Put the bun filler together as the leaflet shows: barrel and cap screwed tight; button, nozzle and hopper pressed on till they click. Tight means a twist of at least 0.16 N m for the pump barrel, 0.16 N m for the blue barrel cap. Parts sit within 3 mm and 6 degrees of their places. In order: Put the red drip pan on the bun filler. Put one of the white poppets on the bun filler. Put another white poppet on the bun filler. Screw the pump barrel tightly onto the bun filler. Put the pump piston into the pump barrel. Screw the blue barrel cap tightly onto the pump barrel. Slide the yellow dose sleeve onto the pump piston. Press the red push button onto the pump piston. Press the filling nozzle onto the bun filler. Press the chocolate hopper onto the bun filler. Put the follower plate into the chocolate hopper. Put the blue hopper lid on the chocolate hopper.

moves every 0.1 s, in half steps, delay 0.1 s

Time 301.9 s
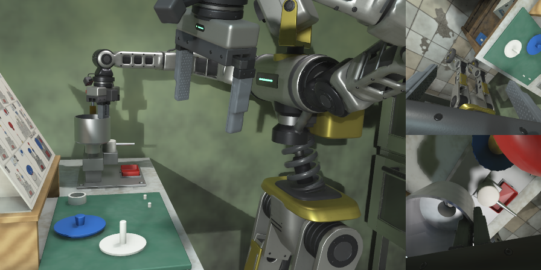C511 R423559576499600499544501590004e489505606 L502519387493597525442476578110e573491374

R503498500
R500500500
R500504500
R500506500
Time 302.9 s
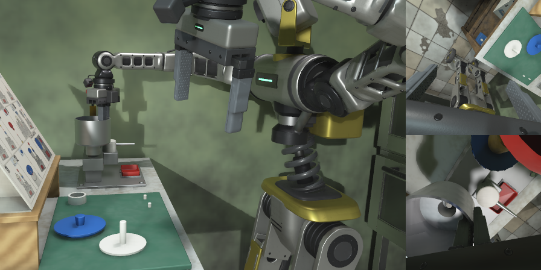C511 R423561576499600500544500590004e489505607 L501519387493597525442476578110e573491374

R502508499500500500512
R500504500
hold
hold
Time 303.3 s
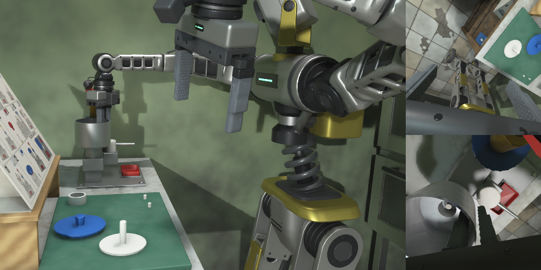C511 R423562576499600500544500590016e489506606 L502519387493597525442476578110e573491374

hold
hold
R500490500
R500474500500500500505
R500452500e502482499
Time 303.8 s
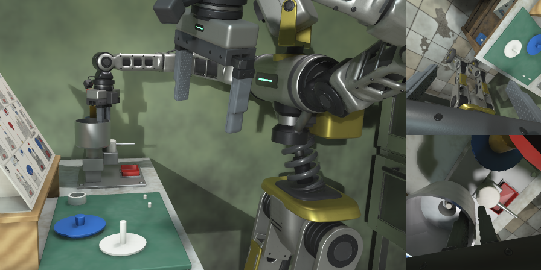C511 R423561576499600500544500590016e489506607 L502519387493597525442476578110e573491374

R500440497500500500527e499476496
R495450486
R486472473502500499534
R479488461
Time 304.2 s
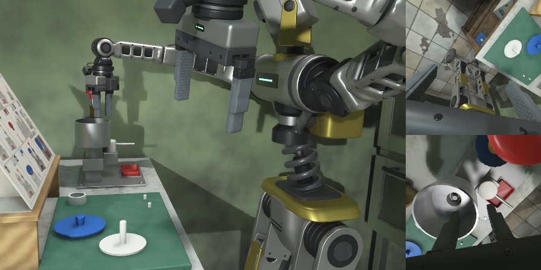C511 R422550574499600500544500590058e488502605 L502519387493597525442476578110e573491374

R477498455500500500523
R479510461
R485518472
R491522484
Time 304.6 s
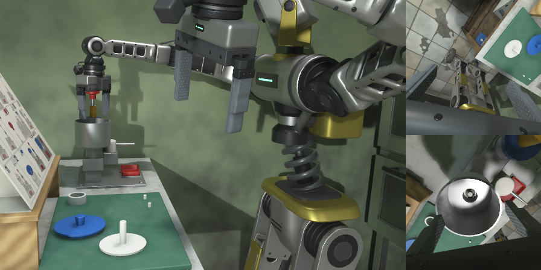C511 R418550565500600500544500590096e482500599 L502519387493597525442476578110e573491374

R497522495
R500520500
R501524502
R500526503
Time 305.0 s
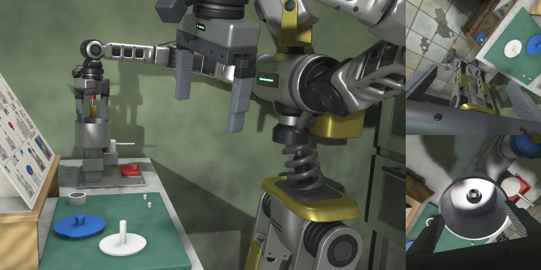C511 R417553564499600500544500590096e481501597 L502519387493597525442476578110e573491374

R500524503
R501512502
R501502502
R501500502
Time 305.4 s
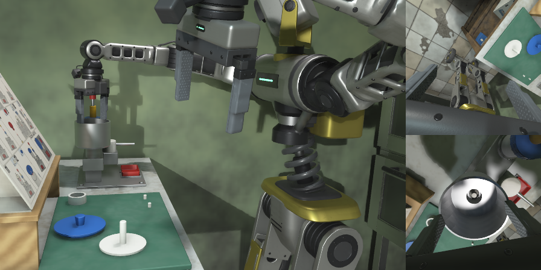C511 R417553564499600500544500590096e481501597 L502519387493597525442476578110e573491374

hold
hold
hold
R500488500
R500476497500500500497
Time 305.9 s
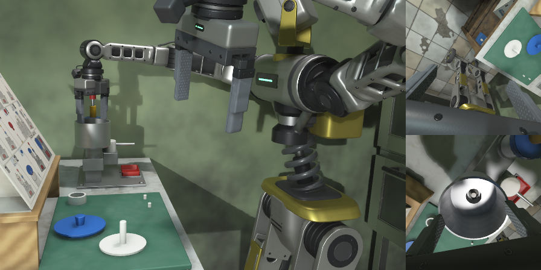C511 R417553564499600500544500590096e481501597 L502519387493597525442476578110e573491374

R506468484
R513468466500500500495e500480493
R523478442
R531492419500500500493
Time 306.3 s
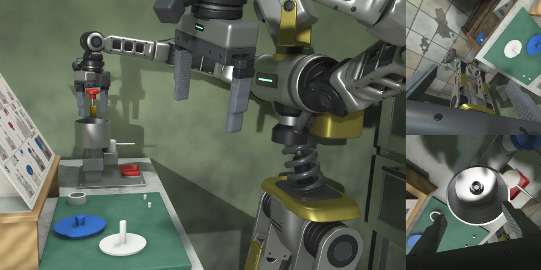C511 R419546559499600500545500590088e481499596 L502519387493597525442476578110e573491374

R535508408
R538516404500500500494
R538520404e480492465
R537524407499500498494
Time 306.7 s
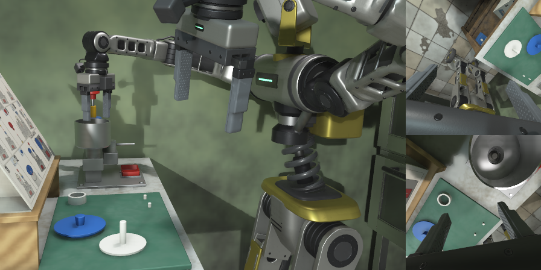C511 R427548538499600500544500590075e478498591 L502519387493597525442476578110e573491374

R537526407
R537528407500500500494
R535528408
R535528408499500498494e477502440
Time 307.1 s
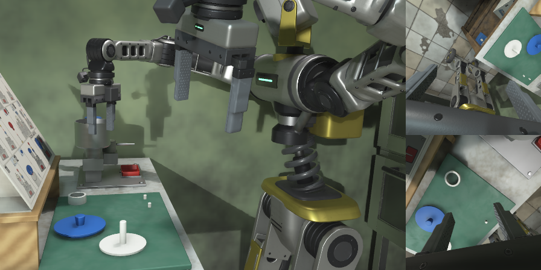C511 R435554518499600501545499589063e473497581 L502519387493597525442476578110e573491374

R537528407e480500438
R537530407498500501494e481504432
R535530408e484506426
R535530408500498500494
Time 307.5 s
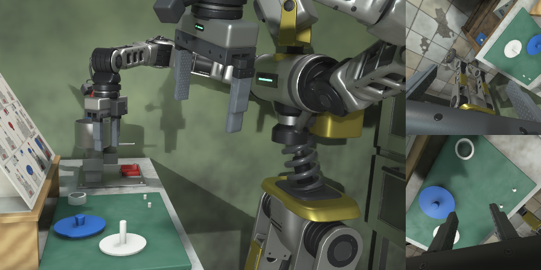C511 R444560497499600500545500589051e468498567 L502519387493597525442476578110e573491374

R535530408
R535530408498500501494
R535532408
R535534408500500500494
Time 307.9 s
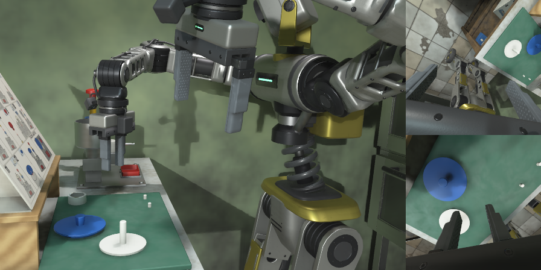C511 R452567477499600501544500590039e466501549 L502519387493597525442476578110e573491374

R537538410e514518414
R534540414497500500496
R530540425
R523540439
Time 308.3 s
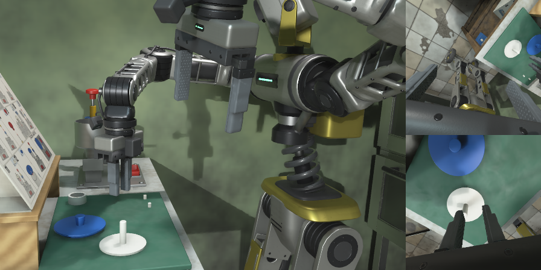C511 R459576458500600500544500590029e469506530 L502519387493597525442476578110e573491374

R514534461
R506524481
R501512494
hold
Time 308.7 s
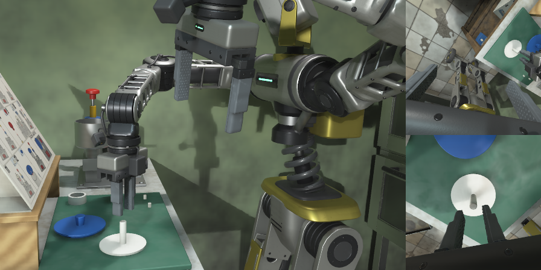C511 R462582450500600500544500590029e472512520 L502519387493597525442476578110e573491374

R500500500
hold
R500502500
R500510500
R500522503
R500538503
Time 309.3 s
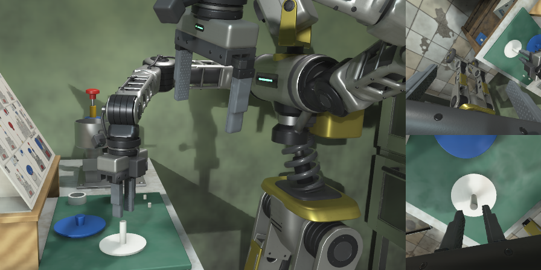C511 R462583450500600500544500590029e472513520 L502519387493597525442476578110e573491374

R498548501
R500542500
R500530500501500502500
R500516500
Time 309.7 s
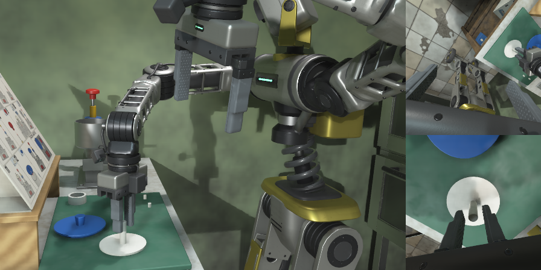C511 R462592451500600500544500590029e473518519 L502519387493597525442476578110e573491374

hold
hold
R500498500500500500471
hold
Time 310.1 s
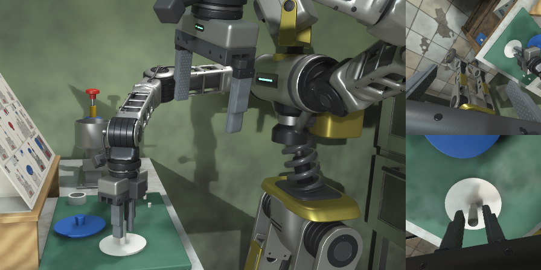C511 R462594451499600500544500590029e473519519 L502519387493597525442476578110e573491374

R500500500
hold
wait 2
R500488500e499486498
R500474503
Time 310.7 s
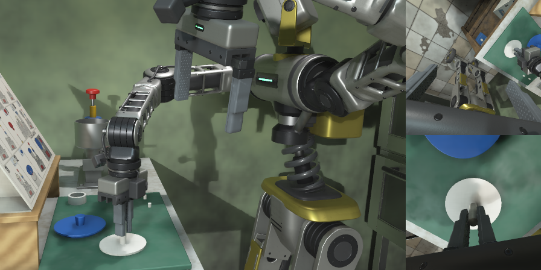C511 R462594451499600500544500590013e473519519 L502519387493597525442476578110e573491374

R495458513500498500500
R488448531
R478442555
R470442575502496499500
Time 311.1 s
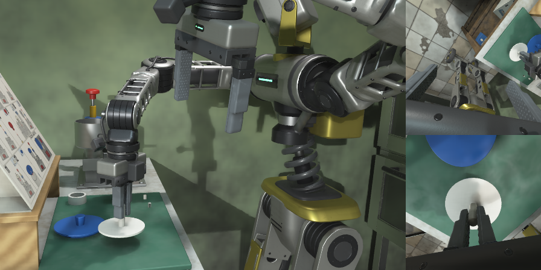C511 R460584455499600500544500590013e471513523 L502519387493597525442476578110e573491374

R467444585e479458581
R466446586500496500500e486458586
R465450589500496500500e491466587
R465452592502496499500
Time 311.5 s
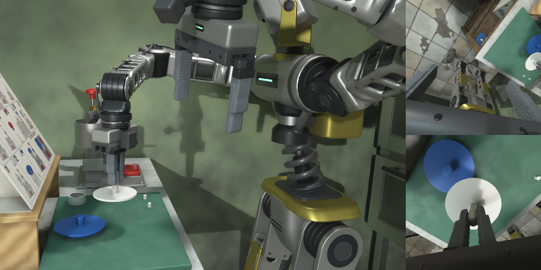C511 R453572474499600500541500591013e466504541 L502519387493597525442476578110e573491374

R465454592502496499500
R463454590502496499500
R463454590500496500500
R465456592500496500500e517480576
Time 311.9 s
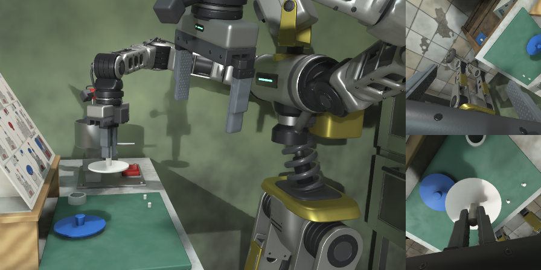C511 R445561494499600500538500593013e467500560 L502519387493597525442476578110e573491374

R463456593e520482569
R465456592502496499500e521484561
R465456592
R465456592500496500500
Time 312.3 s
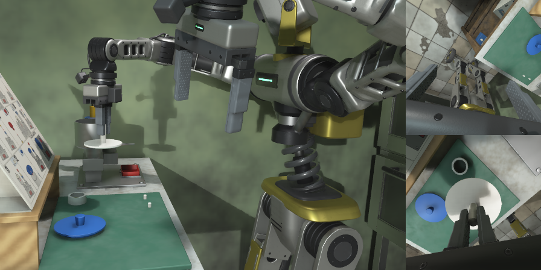C511 R438553512499600500535500593013e471496576 L502519387493597525442476578110e573491374

R463456593500496500500
R463458593501496502500
R463462593503496500500
R461466594503496500500e521492529
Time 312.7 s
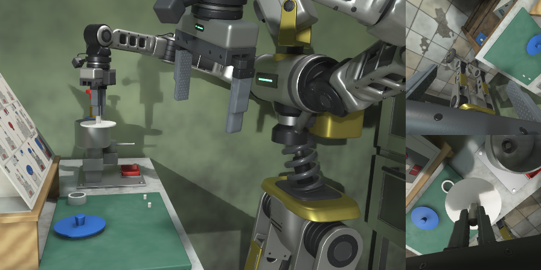C511 R429542535499600500532500595013e476495588 L502519387493597525442476578110e573491374

R461472597500496500500e520492528
R462480596500496500500
R467498585501496502500
R474516567
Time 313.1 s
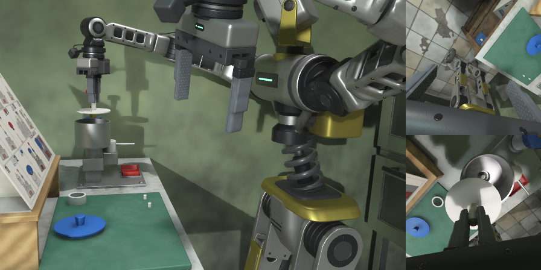C511 R420537556499600500529500596013e480494594 L502519387493597525442476578110e573491374

R483524539
R493524515
R498516504
R500506500500498500500
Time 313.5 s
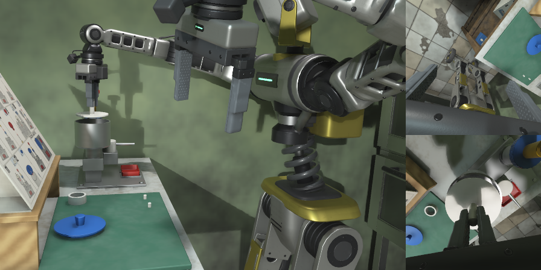C511 R417541564499600501528500596013e481497596 L502519387493597525442476578110e573491374

R500500500
R500498500500500500500
R500500500
R500508500
R501518502
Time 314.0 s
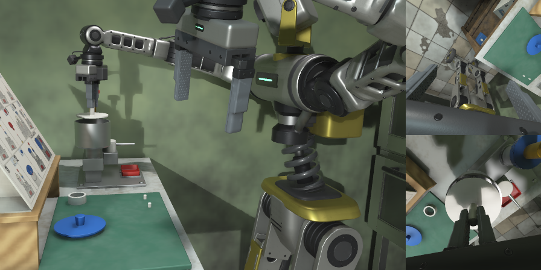C511 R417542564499600501528500596013e481497596 L502519387493597525442476578110e573491374

R501524502499500498500
R501528502
R500540500
R500552500
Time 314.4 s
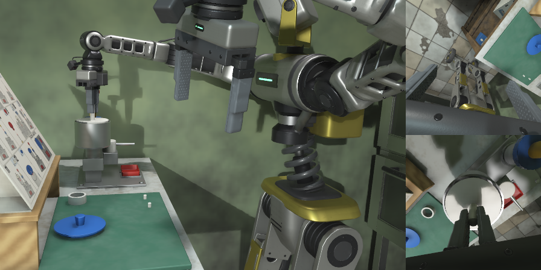C511 R417547564500600500528500596013e481499597 L502519387493597525442476578110e573491374

R500564500e501518504
R500566500e500516503
R500550500
R500532500
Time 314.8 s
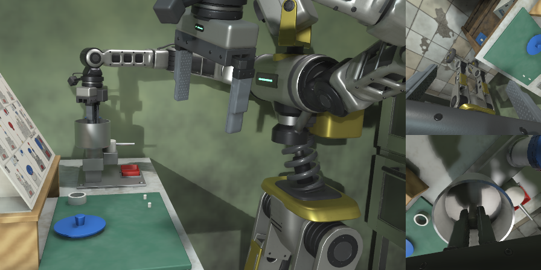C511 R417560564500600500528500596013e481503598 L502519387493597525442476578110e573491374

R500514500
R502504499
hold
R500500500
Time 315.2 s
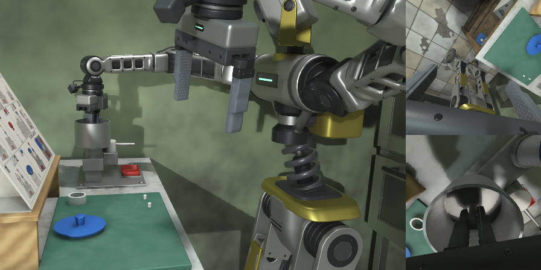C511 R417565564499600500528500596013e481505598 L502519387493597525442476578110e573491374

R500500500500500500513
hold
hold
hold
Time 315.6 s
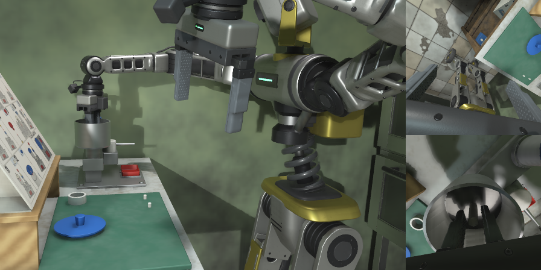C511 R417565564499600500528500596026e481505598 L502519387493597525442476578110e573491374

R501498502
R500488500
R500474500
R500452500
R499434496
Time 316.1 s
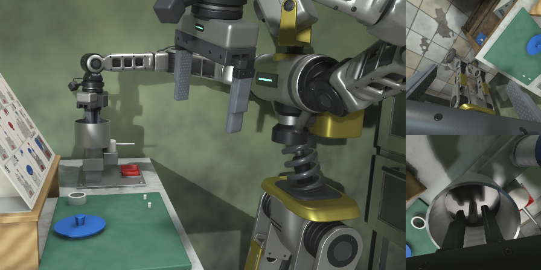C511 R417563564499600500528500596026e481504598 L502519387493597525442476578110e573491374

R502432479
R507442458
R512466430e485476472
R515490408500500500503e478482462
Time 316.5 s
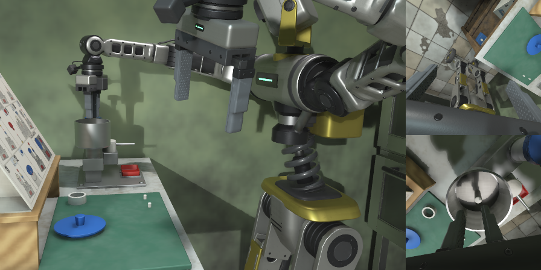C511 R418548559499600500528500596026e480500596 L502519387493597525442476578110e573491374

R517510400e474492457
R517524400
R516530402
R516532402
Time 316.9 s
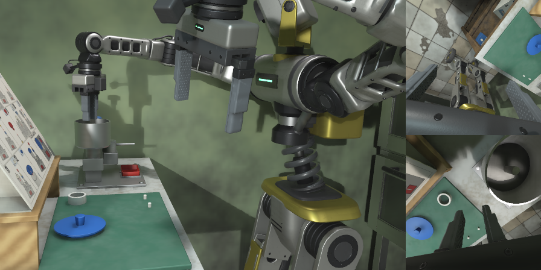C511 R422549538499600501528500596029e475497587 L502519387493597525442476578110e573491374

R516534402
R516534402499500498503e475504434
R516534402
R516534402
